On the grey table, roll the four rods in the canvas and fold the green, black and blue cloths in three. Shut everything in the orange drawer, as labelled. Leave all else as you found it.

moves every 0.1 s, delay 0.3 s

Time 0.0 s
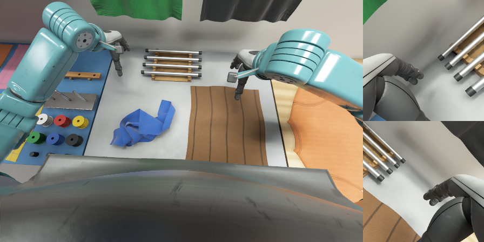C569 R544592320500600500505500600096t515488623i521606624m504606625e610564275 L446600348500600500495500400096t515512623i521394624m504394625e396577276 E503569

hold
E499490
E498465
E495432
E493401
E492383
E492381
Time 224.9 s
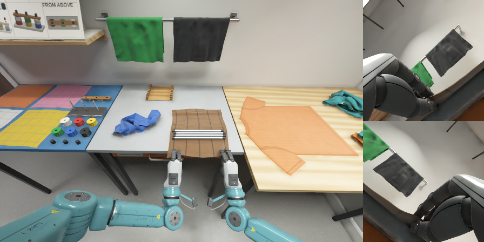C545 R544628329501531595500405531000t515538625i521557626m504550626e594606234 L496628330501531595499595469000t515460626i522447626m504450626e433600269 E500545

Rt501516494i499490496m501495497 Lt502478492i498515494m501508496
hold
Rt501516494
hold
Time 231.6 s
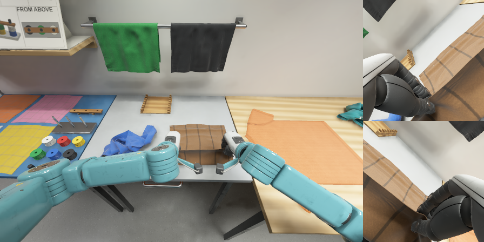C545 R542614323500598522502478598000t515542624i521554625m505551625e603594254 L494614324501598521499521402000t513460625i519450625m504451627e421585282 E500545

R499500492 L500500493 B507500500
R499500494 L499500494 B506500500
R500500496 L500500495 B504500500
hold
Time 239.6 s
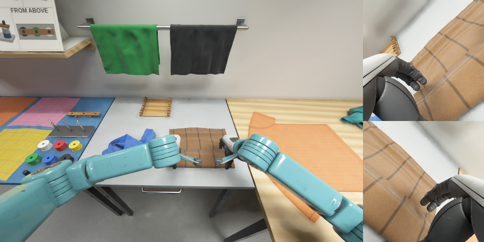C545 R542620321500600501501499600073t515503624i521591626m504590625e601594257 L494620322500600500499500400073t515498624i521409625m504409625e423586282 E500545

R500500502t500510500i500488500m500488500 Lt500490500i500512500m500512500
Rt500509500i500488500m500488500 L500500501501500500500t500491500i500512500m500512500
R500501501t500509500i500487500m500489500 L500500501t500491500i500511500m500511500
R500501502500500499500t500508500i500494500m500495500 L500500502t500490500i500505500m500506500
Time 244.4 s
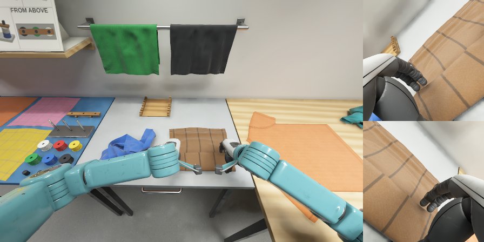C545 R542621318501600503501497600069t515505624i521589625m504589625e602594255 L494621319500600503498503400070t515496624i521411625m504411625e422588281 E500545

hold
R500501492 L500501492500499500500t500499500
R500502485 L500501485e499502498
R500502483 L501501483499500500500
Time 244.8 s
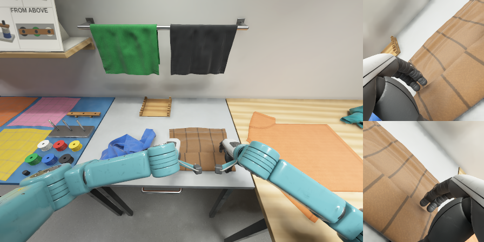C545 R542621318501600503501497600069t515505624i521589625m504589625e602594255 L494621319500600503498503400070t515496624i521411625m504411625e422588281 E500545

R500502485 L500502485
R500504490499500501500 L500504489
R500505495 L500505495500499500500
R500506498 L500506499
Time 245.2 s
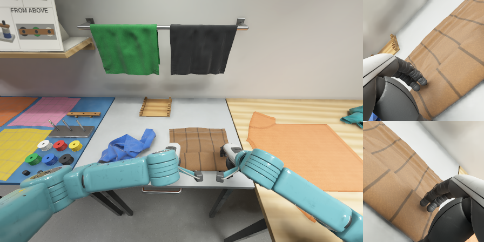C545 R542622312500600503501497600069t515505624i521589625m504589625e603595252 L494621313500600502498502400069t515495624i521411625m504411625e422588280 E500545

R500505500 L500505500
R500502504 L500503504
R500501507 L500501508
R500500509 L500500509
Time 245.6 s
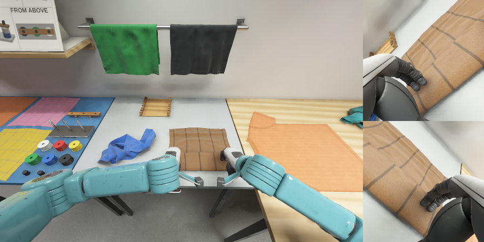C545 R542624310500600502501498600069t515505624i521589625m504589625e604595250 L494624311500600502499502400069t515495624i521411625m504411625e422590278 E500545

R500500510 L500500509m500501500
R500499508 L500499508
R500498507m500500501 L500498507
R500497506 L500497506
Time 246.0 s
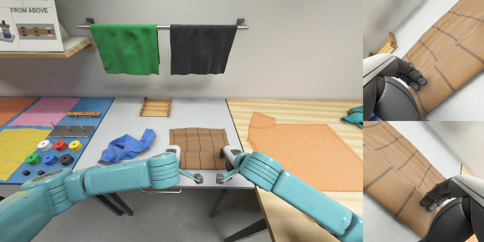C545 R542624313500600502501498600069t515505624i521589625m504589625e603595251 L494624314500600502499502400069t515495624i521411625m504411625e422590279 E500545

R500496506m500499500 L500496506
R500498508501500500500 L500498508
R500500510 L500500510501500499500
R500502509501500500500 L501502509
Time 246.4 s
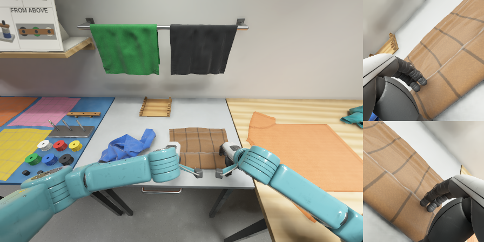C545 R542623316500600502501498600069t515505624i521589625m504589626e602595253 L494623317500600502499502400069t515495624i521411625m504412625e422589280 E500545

R500504507 L500504507501500500500m500499500
R501506503501500500500 L500506503
R500507501 L500507501
R500508500e502500498 L500508500501500500500e499500500
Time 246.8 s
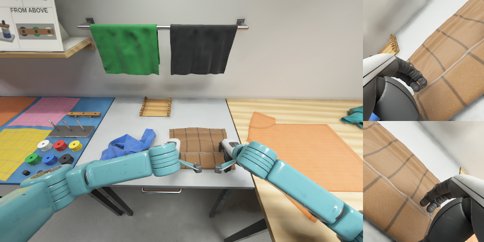C545 R542623320500600503501497600069t515504624i521589625m504588625e601595255 L494623321501600503499503400069t515495624i521411625m504412625e422588280 E500545

R500508500e502499499 L500508500
hold
R500502499
hold
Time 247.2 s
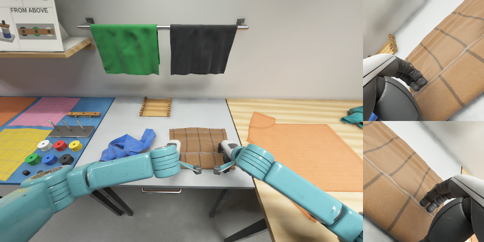C545 R542626321500600504501496600069t515504624i521589625m504588625e602595254 L494626321500600504499504400069t515495624i521411625m504411625e422588280 E500545

R500500500
Rt500504500i500497500m500497500 Lt500497500i500504500m500503500
Rt500509500i500491500m500492500 Lt500492500i500510500m500508500
Rt500513500i500488500m500488500 Lt500488500i500513500m500512500
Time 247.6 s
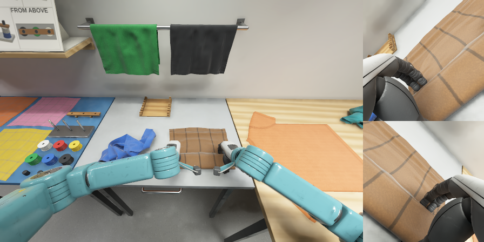C545 R542627320500600504501496600069t515504624i521589625m504588625e602595254 L494627321501600504499504400069t515495624i521411625m504411625e422588280 E500545

Rt500512500i500488500m500488500 Lt500489500i500513500m500512500
Rt500499500i500488500m500488500 Lt500499500i500512500m500512500
Rt500503500i500498500m500499499 Li500501500m500501500
R500501500500500499500t501511499i500496499m500498498 Lt501490499i499503499m500501499
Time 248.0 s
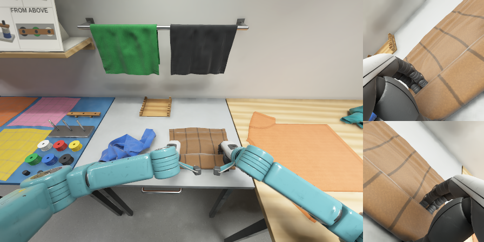C545 R542627321500600504501496600057t515510624i521581625m504582626e602595254 L494627321501600504499504400057t515490625i521419625m504418625e422588280 E500545

Rt501519499i499494499m500498499 Lt501483499i499506499m500502499
R500500500t501518499m500495499 Lt501483499i499508499m500504499
Rm500495499 Lt501484499i500509499
Ri500491499 L500501500499500501500t501484499i500510499m500505499
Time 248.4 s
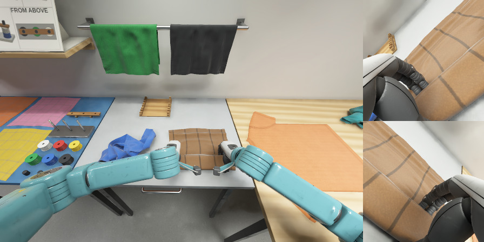C545 R542627321500600504501496600056t515508624i521579625m504580625e602595254 L494627321501600504499504400057t515492624i521421625m504420625e422588280 E500545

Rt501513499i500492499m500495500 Li500508499m500506499
Rt500509499i500493499m500494500 Lt500492498i500507499m500507499
R500499500t500507499i500494499m500494500 L500499500t500493499i500507500m500507500
R500499500499501500500t500507498i500493499m500493499 Lt500494499i500506499
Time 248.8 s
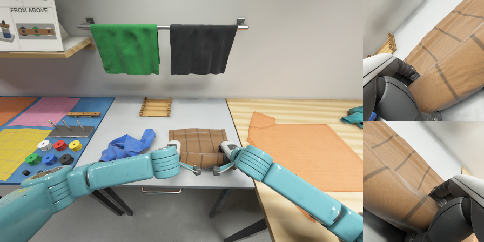C545 R542627320500600504501496600035t516523624i521572625m504576624e602595254 L494627321500600504499504400035t516477624i521429624m504425625e422588280 E500545

Rt500507498i500493499 L500500500499501500500t500493499i500507499m500504500
R500500500500500500500i500493499m500496500 Li500507499m500504500
Rt500502500i500497500m500498500 L500501500t500499500i500504500m500502500
R500500500t500500501 L500500500
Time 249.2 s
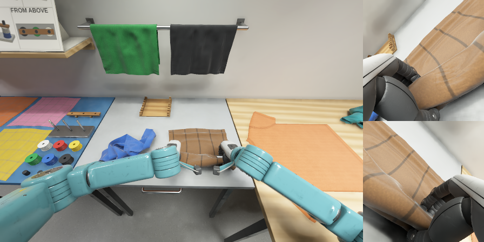C545 R542627321500600504502496600025t516528623i521568624m504569624e601595254 L494627321500600504499504400025t516472623i521433624m504431624e422588280 E500545

Lm500502500
Rt500502500i500497500m500498500 L500501500t500498500
Rm500498500 Lt500497500i500504499
Rt500504499i500496499m500498500 Lm500502500
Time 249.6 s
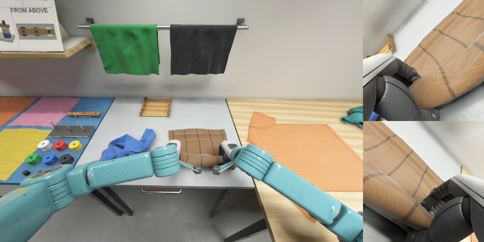C545 R542626321500600504502496600024t516528623i521567625m504567624e601595254 L494626321500600503498503400024t515473623i521434625m504433625e422588280 E500545

Ri500496499m500497500
R500501500499500500500 Lt500496499
R500501500498500500500 L500500500499500500500i500504499
R500500500497500501500 L500499500498500500500m500502499
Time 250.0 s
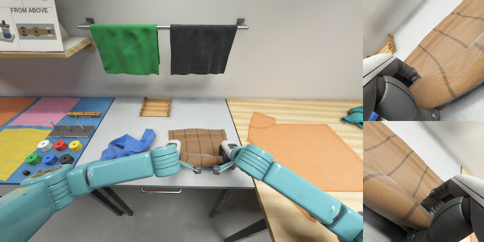C545 R542626321500600504502496600024t516527624i521566625m504567625e601595254 L494626321500600503498503400024t515473624i521435625m504434625e422588280 E500545

R500499500 L500499500498500500500
R500499500499500500500 L500499500498500500500
hold
hold
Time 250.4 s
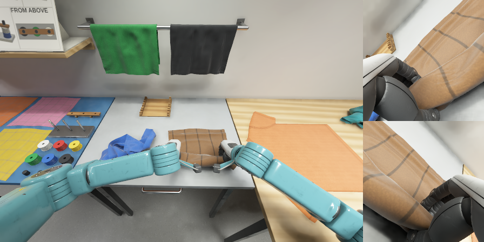C545 R542626320500600501502499600023t516527624i521565625m504566625e601595255 L494626321500600501498501400023t515473623i521435625m504434625e422588281 E500545

Lt500497500i500503500
Rt500504500
Lt500497500
Lt500496499i500504499m500502500
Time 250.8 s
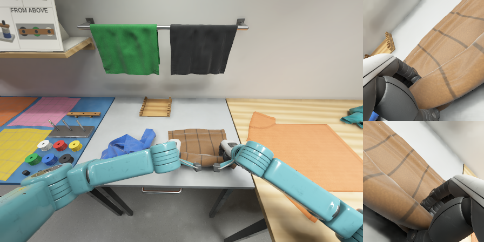C545 R542626320500600500502500600022t516527623i521565625m504565625e601595255 L494626321500600500498500400021t516472623i521436625m504435624e422587281 E500545

Rt500505499i500496499m500498499
hold
Ri500496500
Rm500498500
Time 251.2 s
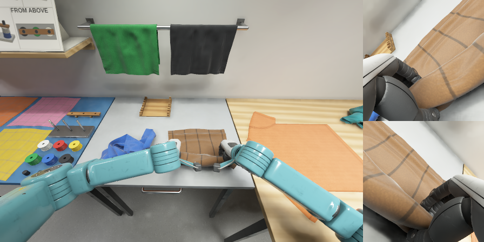C545 R542626320500600500502500600022t515528624i521565625m504565625e601595255 L494626321500600500498500400021t516472624i521436625m504436625e423587281 E500545

hold
Rt500505499m500497500
Ri500496499
Rt500506499
